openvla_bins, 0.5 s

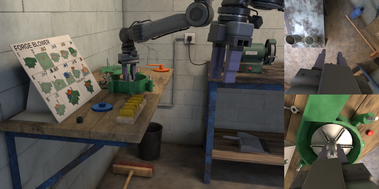R -65 -83 1375, 0 96 29, 86 -15 49, 33. L 188 -45 650, -11 96 24, -38 -26 88, 39. Base. Camera 1217, 0 -96 -29

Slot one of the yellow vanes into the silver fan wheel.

128 106 120 128 128 128 85 128 128 128 128 128 128 106 128 128 128
